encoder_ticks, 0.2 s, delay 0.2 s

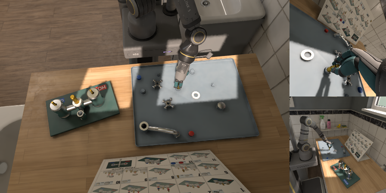R joints -30 10 11 134 -62 43 123, 376 140 893, 0 0 -100, 84 -55 0, 5, tips 13 30 104, 21 47 106, 6 49 106. Torso joints 538. Base. Camera 747 -16 1600, -42 0 -91, 7 100 -3
1711,2158,2170,3575,1343,2534,3447,5,13,30,104,21,47,106,6,49,106,538,0,0,2048

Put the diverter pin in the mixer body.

1783,2110,2122,3558,1374,2494,3296,0,14,38,102,19,43,104,5,45,103,538,0,0,2048
